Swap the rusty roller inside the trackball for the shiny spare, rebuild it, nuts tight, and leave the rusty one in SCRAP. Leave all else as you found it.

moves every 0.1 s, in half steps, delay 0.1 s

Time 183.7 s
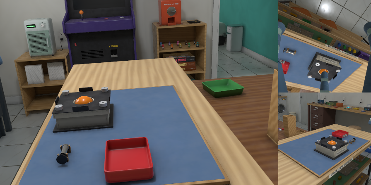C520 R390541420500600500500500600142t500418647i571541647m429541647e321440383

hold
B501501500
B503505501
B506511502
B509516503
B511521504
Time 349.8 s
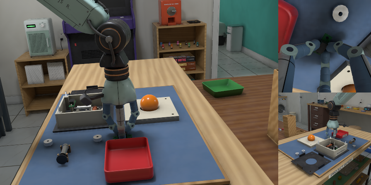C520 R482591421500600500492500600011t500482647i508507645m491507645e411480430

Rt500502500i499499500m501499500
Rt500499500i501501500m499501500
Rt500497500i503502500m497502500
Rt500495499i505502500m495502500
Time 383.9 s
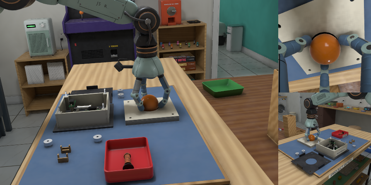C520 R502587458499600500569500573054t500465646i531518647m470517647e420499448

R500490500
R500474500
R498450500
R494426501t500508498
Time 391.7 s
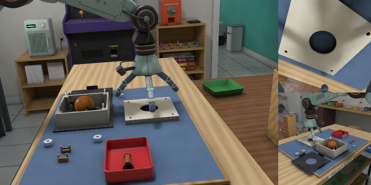C520 R501587460501600495492505600142t500391627i595555629m405555629e419497450

R502528500
R500524500
R500518500
R500508500
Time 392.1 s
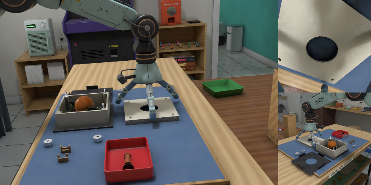C520 R501593460501600495492505600142t500391627i595555629m405555629e420500450

hold
R500500500
hold
Rt500505504i495497504m505497504
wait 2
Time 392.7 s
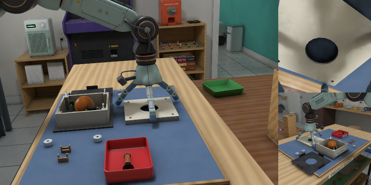C520 R501594460501600495492505600142t500392628i594555630m406555630e420501450

Rt500506505i496498502m503498502
Ri496498502m503498502
Rt500505504i496498502m503498502
Rt500505504i496497503m503498502
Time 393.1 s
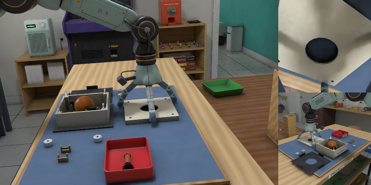C520 R501594460501600495492505600142t500399634i588551634m411551634e420501450

Ri496497504m503498502
Rt500504503i501500500m503498502
Rt500504503i501501499m499501499
Rt500505503
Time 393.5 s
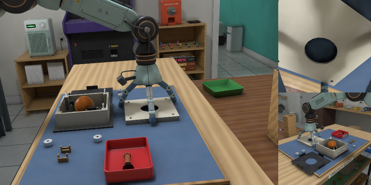C520 R501593460501600495492505600142t500404638i586549636m413550635e420501450

Rt500504503i501501498
Rt500504503m499501499
Rt500499499i499500500
Rt500501500i496498503m504498503
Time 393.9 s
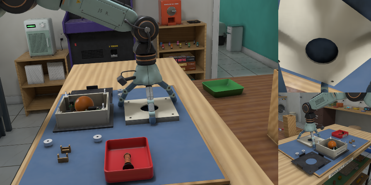C520 R501594460501600495492505600142t500409642i587550634m412551634e420501450

Rt500505502i491495506m509495506
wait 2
R500500500
R500486500
R500468500m507497504
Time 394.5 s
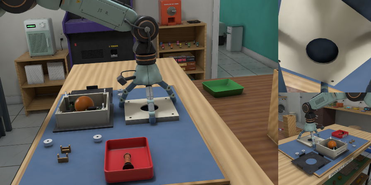C520 R501593460501600495492505600142t500411642i584548636m414549636e420501450

R500444500
R496428501
R480424499
R459434497
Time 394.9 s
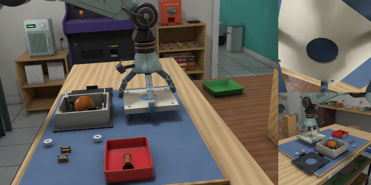C520 R501582460501600495492505600142t500411642i584548637m414549636e418495450

R437456494
R418480492
R408492491
R406498492
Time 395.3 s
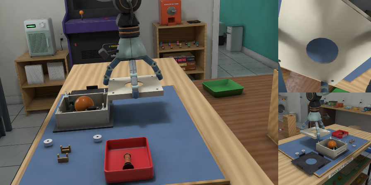C520 R488573459501600495492505600142t500411642i584548637m414549636e408477448

R406500492
R410500491
R423498494
R435498494
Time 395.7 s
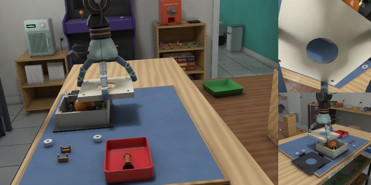C520 R468573457502600495492505600142t500411642i584548637m414549636e395463447

R449500494
R461502495
R469508498
R476514499
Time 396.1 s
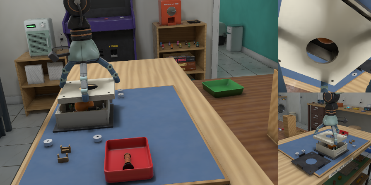C520 R456573456501600495492505600142t500411642i584548637m414549636e388456446

R486520498498500502500
R494522499i493498504
R498514500
R500504500
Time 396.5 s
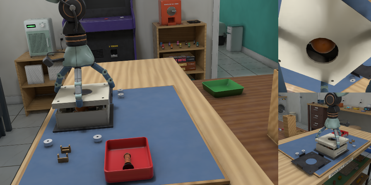C520 R452577456500600495492505600142t500411642i584548637m414549636e388457446

hold
hold
R500502498
R500506498
R500508498
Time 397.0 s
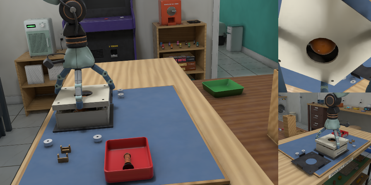C520 R452577455500600495492505600142t500411642i584548637m414549636e388457446

R500508500
R500506500
R500506500
R500508500
